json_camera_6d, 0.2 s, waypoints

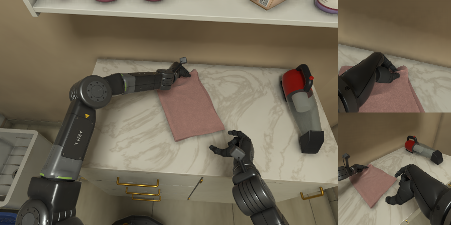R 174 91 653, -47 -15 87, 78 -53 33, 47, tips 15 4 124, 15 89 125, 6 43 74, -10 40 66, -21 39 60. L 91 -186 974, 70 18 69, 32 78 -53, 0, tips 15 -39 125, 16 -55 126, 6 -43 66, -9 -40 59, -21 -39 53. Camera 1631, 2 -51 -86
{"right": {"position": [0.174, 0.091, 0.653], "rotation": [-0.405, -0.836, -0.370, 0.783, -0.526, 0.332], "gripper": 0.047, "thumb": [0.015, 0.004, 0.124], "index": [0.015, 0.089, 0.125], "middle": [0.006, 0.043, 0.074], "ring": [-0.010, 0.040, 0.066], "little": [-0.021, 0.039, 0.060]}, "left": {"position": [0.091, -0.186, 0.974], "rotation": [0.635, -0.595, -0.493, 0.322, 0.784, -0.530], "gripper": 0.000, "thumb": [0.015, -0.039, 0.125], "index": [0.016, -0.055, 0.126], "middle": [0.006, -0.043, 0.066], "ring": [-0.009, -0.040, 0.059], "little": [-0.021, -0.039, 0.053]}}

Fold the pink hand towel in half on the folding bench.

{"right": {"position": [0.174, 0.090, 0.654], "rotation": [-0.408, -0.835, -0.370, 0.781, -0.529, 0.333], "gripper": 0.048, "thumb": [0.015, 0.004, 0.124], "index": [0.015, 0.089, 0.125], "middle": [0.006, 0.043, 0.074], "ring": [-0.010, 0.040, 0.064], "little": [-0.021, 0.039, 0.060]}, "left": {"position": [0.092, -0.179, 0.982], "rotation": [0.643, -0.574, -0.507, 0.322, 0.803, -0.501], "gripper": 0.000, "thumb": [0.020, -0.082, 0.101], "index": [0.026, -0.012, 0.100], "middle": [0.006, -0.044, 0.064], "ring": [-0.010, -0.042, 0.056], "little": [-0.021, -0.042, 0.051]}}
